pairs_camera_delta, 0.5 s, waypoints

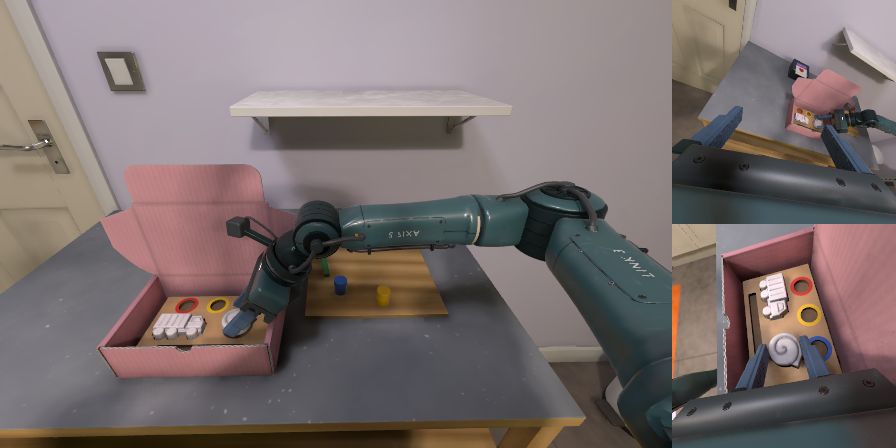R -157 146 462, -64 67 38, -2 -51 86, 44. L -456 27 105, 10 2 99, 97 -22 -10, 110. Base. Head -21 31. Camera 416, 0 -86 -51

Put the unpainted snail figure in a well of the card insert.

R: position x=+1 y=+7 z=+4 grip=-5 | L: position x=+0 y=+0 z=+0 | head pan=+0.1 tilt=+0.0
